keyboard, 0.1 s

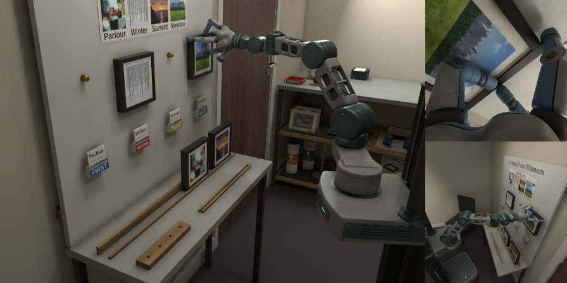R -48 230 1738, -88 -6 46, 5 -100 -2, 5, tips 0 -11 129, 105 0 152, 0 13 129, -106 0 151. Camera 809, 0 38 92, 100 -1 0

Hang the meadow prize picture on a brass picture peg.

> a1 f3 x5
